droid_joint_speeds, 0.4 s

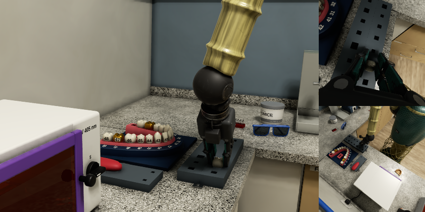R joints 144 -9 19 127 -69 -37 153, 589 -152 57, 18 -47 -86, -93 -37 0, 26. Torso joints 667. Base. Camera 117 578 380, 67 -71 -23, -72 -69 2

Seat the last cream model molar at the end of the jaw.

[0.15, 0.12, 0.07, 0.01, 0.11, -0.13, -0.21, 1.00, 0.001, 0.000, 0.000, 0.000]
